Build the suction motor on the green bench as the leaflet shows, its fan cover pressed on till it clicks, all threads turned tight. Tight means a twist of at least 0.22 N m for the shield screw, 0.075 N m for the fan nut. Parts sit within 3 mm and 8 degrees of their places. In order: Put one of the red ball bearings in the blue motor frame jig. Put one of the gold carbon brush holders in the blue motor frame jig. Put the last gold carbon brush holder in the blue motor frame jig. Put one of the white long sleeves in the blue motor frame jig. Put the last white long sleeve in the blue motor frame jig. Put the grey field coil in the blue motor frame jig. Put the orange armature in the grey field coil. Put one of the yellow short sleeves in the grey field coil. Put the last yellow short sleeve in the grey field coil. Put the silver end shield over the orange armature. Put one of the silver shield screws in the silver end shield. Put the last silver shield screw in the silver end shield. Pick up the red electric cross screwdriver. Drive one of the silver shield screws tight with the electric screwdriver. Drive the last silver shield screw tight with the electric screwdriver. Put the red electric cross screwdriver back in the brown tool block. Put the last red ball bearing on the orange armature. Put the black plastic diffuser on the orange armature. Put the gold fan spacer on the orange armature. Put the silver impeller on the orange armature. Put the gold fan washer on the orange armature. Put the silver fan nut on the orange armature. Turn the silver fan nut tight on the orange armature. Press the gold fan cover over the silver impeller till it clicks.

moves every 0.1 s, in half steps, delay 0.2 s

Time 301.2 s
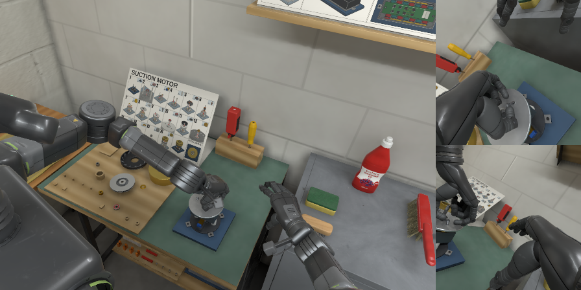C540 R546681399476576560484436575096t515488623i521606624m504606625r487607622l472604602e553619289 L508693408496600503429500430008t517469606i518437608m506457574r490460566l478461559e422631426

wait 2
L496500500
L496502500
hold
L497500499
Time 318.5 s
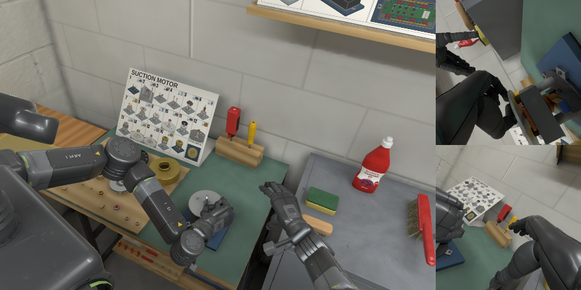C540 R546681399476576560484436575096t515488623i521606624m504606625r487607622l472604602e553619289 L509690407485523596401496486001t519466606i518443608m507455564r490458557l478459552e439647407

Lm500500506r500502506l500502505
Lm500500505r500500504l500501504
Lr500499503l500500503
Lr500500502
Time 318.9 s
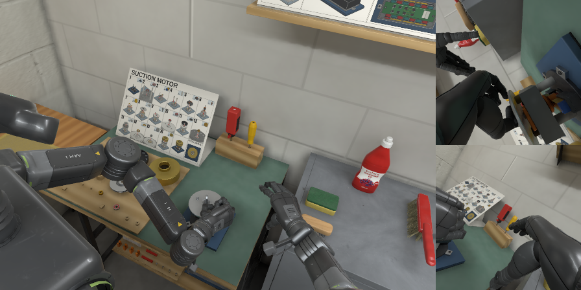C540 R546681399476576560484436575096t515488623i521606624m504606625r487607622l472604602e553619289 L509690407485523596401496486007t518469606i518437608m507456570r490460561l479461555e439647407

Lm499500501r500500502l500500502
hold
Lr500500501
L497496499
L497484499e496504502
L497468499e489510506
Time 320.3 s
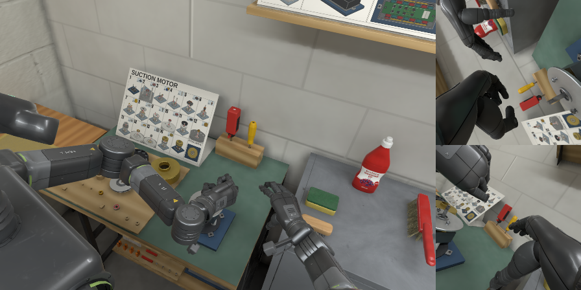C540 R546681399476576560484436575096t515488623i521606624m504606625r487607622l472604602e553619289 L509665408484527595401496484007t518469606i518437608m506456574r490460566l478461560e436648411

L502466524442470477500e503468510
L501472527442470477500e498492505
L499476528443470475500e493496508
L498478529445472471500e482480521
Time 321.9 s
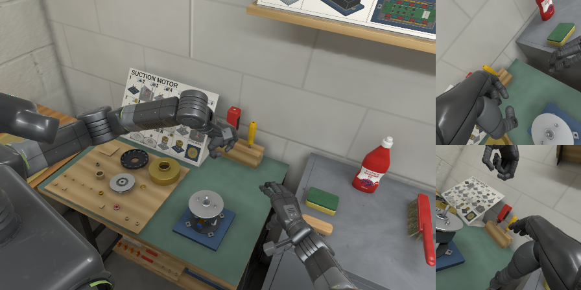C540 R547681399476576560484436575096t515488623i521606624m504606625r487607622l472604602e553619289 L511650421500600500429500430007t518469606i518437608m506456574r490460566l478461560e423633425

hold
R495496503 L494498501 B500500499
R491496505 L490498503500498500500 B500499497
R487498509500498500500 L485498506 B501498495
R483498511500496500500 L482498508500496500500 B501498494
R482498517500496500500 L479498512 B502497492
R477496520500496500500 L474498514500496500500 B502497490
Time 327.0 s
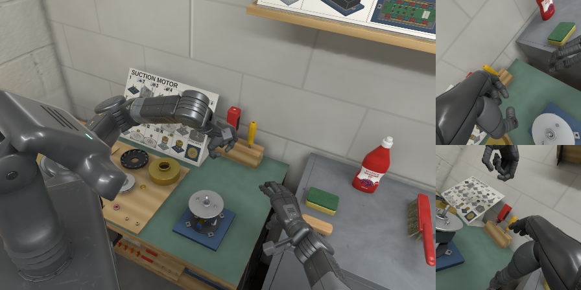C540 R546681399477576560484436575096t515488623i521606624m504606625r487607622l472604602e553624286 L511650421500600500429500430012t518472610i517433613m506457578r490460566l478461560e431634440

Lt498518499i505488500m502456514
Lt498508498i503495499m502476501
hold
hold
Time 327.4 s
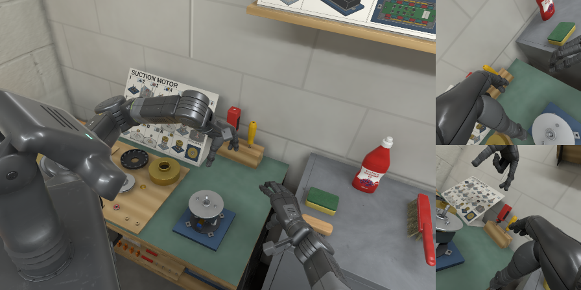C540 R546681399477576560484436575096t515488623i521606624m504606625r487607622l472604602e553624286 L511650421500600500429500430094t517509624i522397625m506402626r490460566l478461560e431634440

L500498509500498500500t500496501i500502501m500503500
L503498526t500490501i500508501m500510500
L508498552500494500500t500488501i500512501m500512500
L514498575500490500500t500488500i500510500m500512500
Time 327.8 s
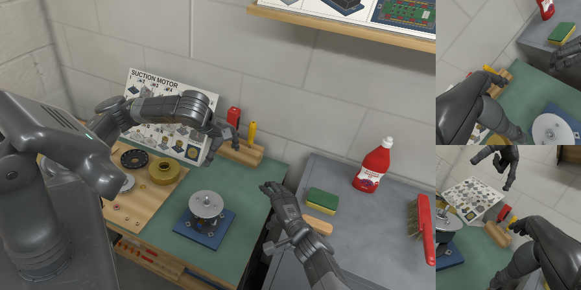C540 R546681399477576560484436575096t515488623i521606624m504606625r487607622l472604602e553624286 L511650421500600500429500430096t515511623i523396625m506395625r490460566l478461560e431634440

L517498598500488500500t500489500i500509499m500511500
L518498607502488499500t500498500i500498500m500501500
L518500611502488499500t500493500i500503500m500504500r500500498l501499498
L520500610502486499500t499498500i500503500m500503500r500500501l501500500
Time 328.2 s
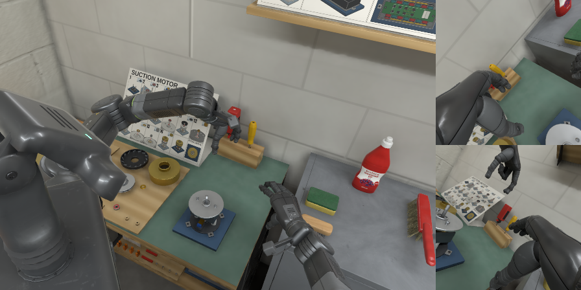C540 R546681399477576560484436575096t515488623i521606624m504606625r487607622l472604602e553624286 L514651436500600499433499426071t516496625i523410626m506410625r490460566l478461560e428634440

L521498612502486499500i500502500r500500501
L521498612502486499500i500503500
L520498610502486499500t500497500i501500500m500501500
L520498610502488499500t501493500i500503500m500503500r500500497l500500498
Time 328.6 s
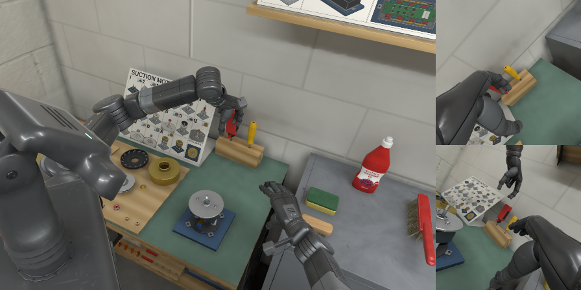C540 R546681399477576560484436575096t515488623i521606624m504606625r487607622l472604602e553624285 L518651459500600499440499420063t515492625i523413626m506414625r490460566l479461559e430634440

L520498610504488498500t500501500m500500499r500501500l500499500
L521498609504486498500t500503500m500499500e556482494
L520500603502486499500r500500502l500500501
L516502587502490499500
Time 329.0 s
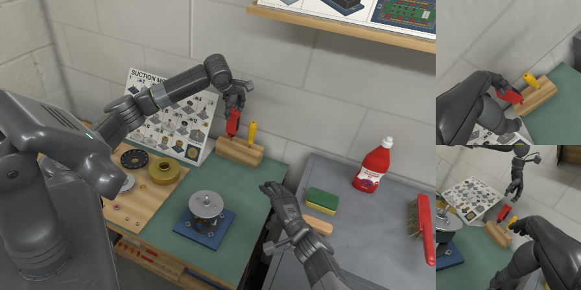C540 R546681399477576560484436575096t515488623i521606624m504606625r487607622l472604602e553624285 L522651482500600499447499415057t515488625i524414626m506416625r490460565l479461558e439633439

L510512552503494501500
L504518520
L500516504
hold
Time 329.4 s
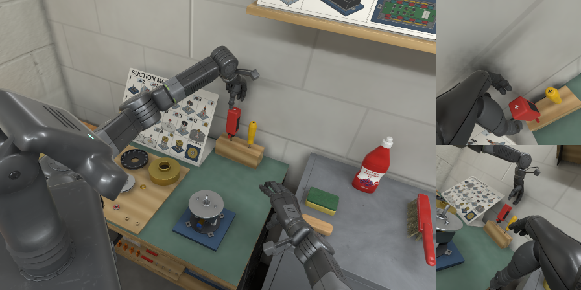C540 R547681399477576560484436575096t515488623i521606624m504606625r487607622l472604602e553624285 L525653499500600499454499411061t515492625i523415626m506417626r490460567l479461560e450629437

Lm500496500
hold
Lm500494499
Lm499494499
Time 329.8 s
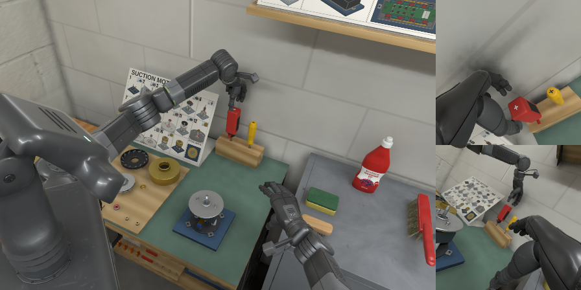C540 R546681399477576561484436575096t515488623i521606624m504606625r487607622l472604602e553624286 L525655500500600501454501411060t515492625i523415626m507418626r490460567l479461560e450630437

Lm499493499
Lm499492499
Lm500491499
L499506503
L499512503m500491500
L498526505496498500500m500491500
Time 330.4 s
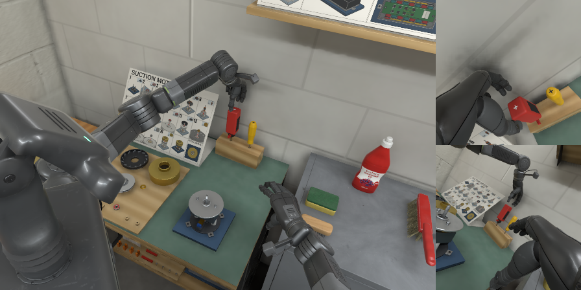C540 R546681398477576561484436575096t515488623i521606624m504606625r487607622l472604602e553624286 L525655500500600501454501411061t515492625i523415626m506417625r490460567l479461560e449630437

L498542505
L498550505496498502500m499493499
L500548504
L500542504
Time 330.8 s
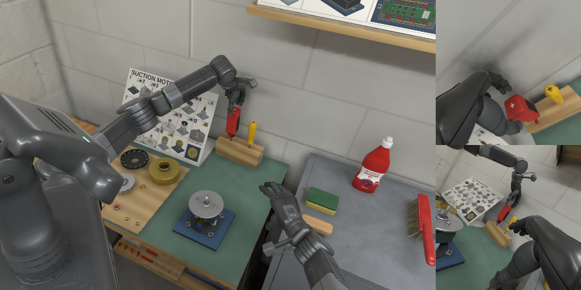C540 R546681398477576561484435575096t515488623i521606624m504606625r487607622l472604602e553624286 L524660500501600502455502411063t515492625i523415626m507414626r490460567l479461560e448632438

L500534504
L500524504m500494499
hold
hold
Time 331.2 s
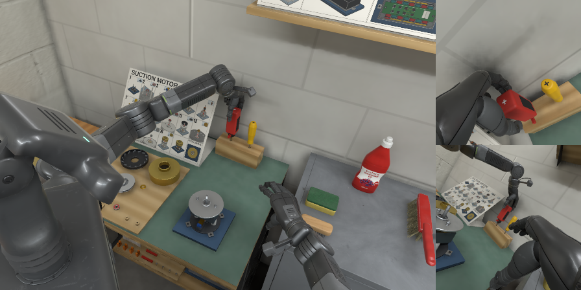C540 R546681398477576561484436575096t515488623i521606624m504606625r487607622l472604602e553624286 L524667500501600503455503411063t515492625i523415626m506414625r490460567l479461560e446636437

hold
hold
Lm500495500
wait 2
Lt500496500i500503500m500504500
Lm500505500
Lt500496500m500505500
Lt500496500i500503500m500505500
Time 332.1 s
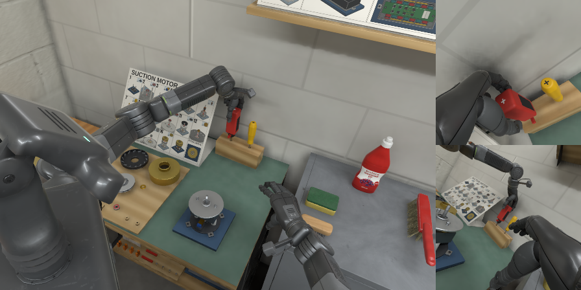C540 R546681399477576561484436575096t515488623i521606624m504606625r487607622l472604602e553624286 L524668500501600503455503411059t515490625i523416626m506417626r490460567l479461560e446636437

Lt500496500i500504500m500506500
Lm500506500
Lt500496500i500505500m500506500
Lt500496500i500505500m500506500
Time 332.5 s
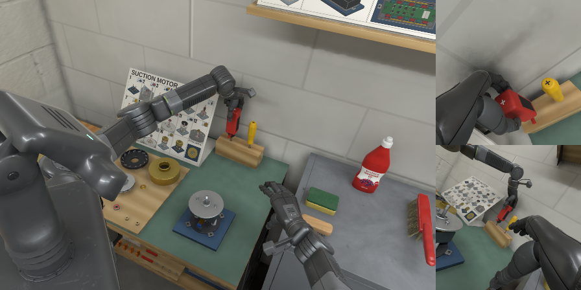C540 R546681399477576560484436575096t515488623i521606624m504606625r487607622l472604602e553624286 L524669501500600501455501411048t515486625i523420626m506425626r490460567l479461560e447636437

Lt500496500i500506500m500506500
Lt500500499i500507499m500501499
Li500507500
Li500506500
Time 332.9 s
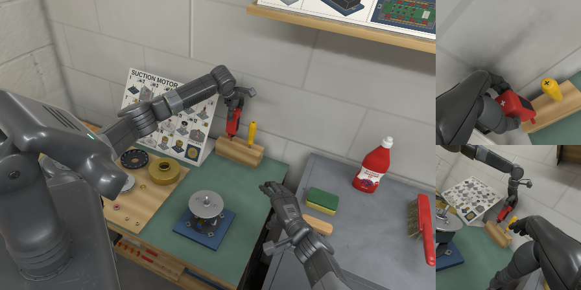C540 R546681399477576560484436575096t515488623i521606624m504606625r487607622l472604602e553624285 L524668501500600500455500411041t515484625i523426626m506430626r490460567l479461560e447636437

Lt500492499i500503499m500505498r500500499
Lt502475495i499510497m499512496r500500497l500500498
Lt504461488i498517494m499518493l501500497
Lt504458485i498520493m499520492r500500497
Lt504458485i498521493m499521492r500500497l501499497
